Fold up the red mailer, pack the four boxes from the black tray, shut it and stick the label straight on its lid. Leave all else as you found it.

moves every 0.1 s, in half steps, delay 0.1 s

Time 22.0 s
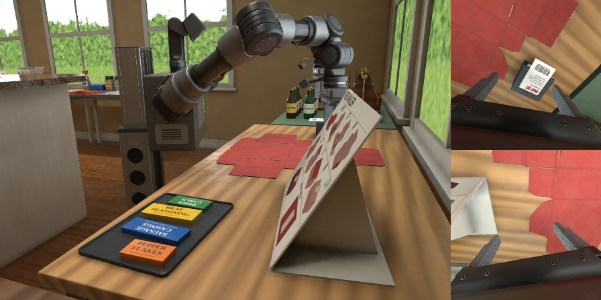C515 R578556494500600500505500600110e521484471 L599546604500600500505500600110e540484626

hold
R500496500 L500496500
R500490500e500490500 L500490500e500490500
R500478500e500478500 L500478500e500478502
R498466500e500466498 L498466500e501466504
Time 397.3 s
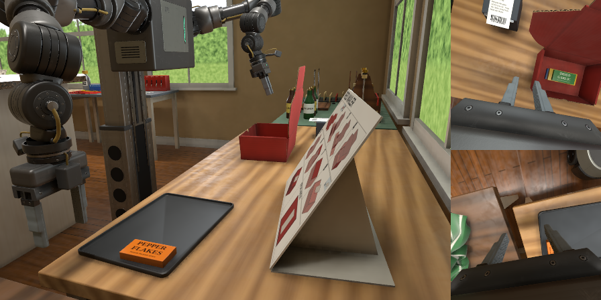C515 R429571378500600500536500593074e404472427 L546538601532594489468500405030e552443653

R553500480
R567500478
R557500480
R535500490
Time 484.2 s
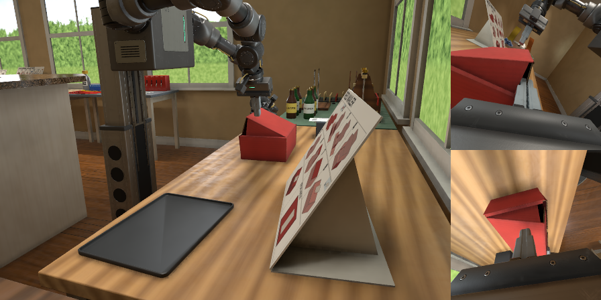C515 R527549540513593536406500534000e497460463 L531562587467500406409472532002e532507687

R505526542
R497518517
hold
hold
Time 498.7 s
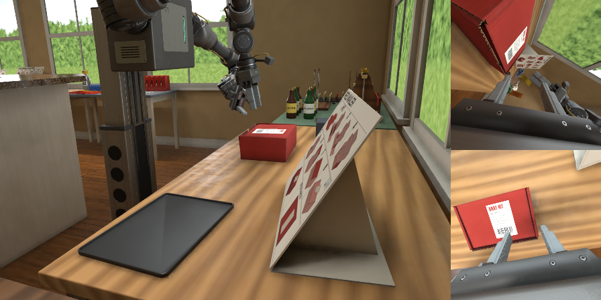C515 R526543537520598493466500406060e509441492 L521546579528521406532406488060e519511700

hold
hold
R499500496
hold
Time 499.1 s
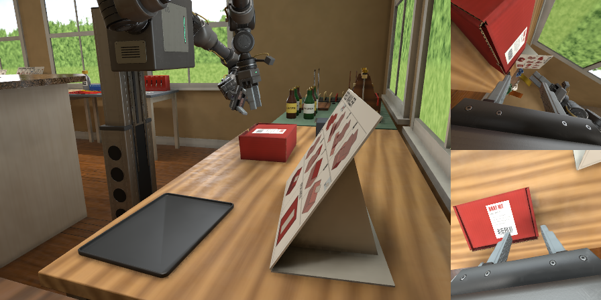C515 R526543537519598493466500406060e509441491 L521546579528521406532406488060e519511700

hold
hold
hold
hold
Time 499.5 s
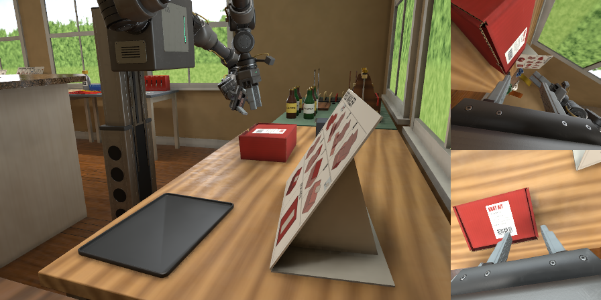C515 R526543537519598493466500406060e509441491 L521546579528521406532406488060e519511700

hold
hold
hold
hold
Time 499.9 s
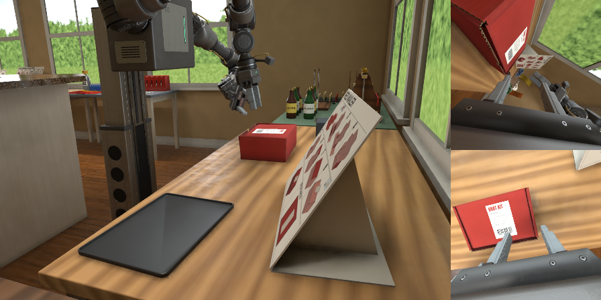C515 R526543537519598493466500406060e509441491 L521546579528521406532406488060e519511700

hold
hold
hold
hold
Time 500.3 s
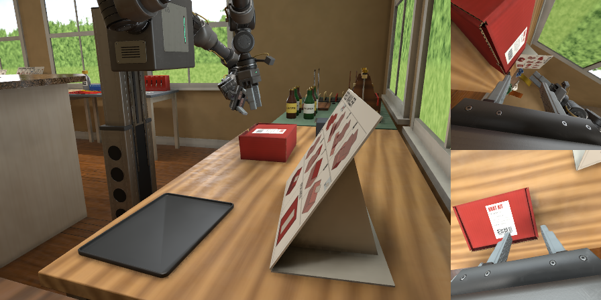C515 R526543537519598493466500406060e509441491 L521546579528521406532406488060e519511700

done
